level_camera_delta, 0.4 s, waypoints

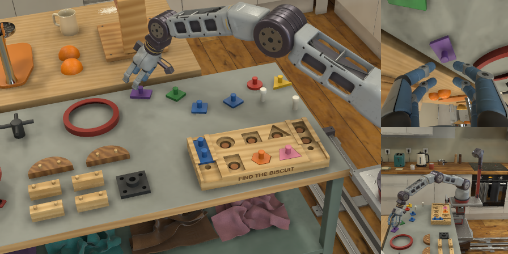R -223 1065 1594, -44 86 24, -48 0 -88, 33, tips 18 -25 147, 18 25 147, -18 25 146, -18 -25 146. Base. Camera 1126, -3 62 78, 100 5 0

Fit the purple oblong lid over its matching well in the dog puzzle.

R499517499500500500490t500505500i500495500m500497500r500505500
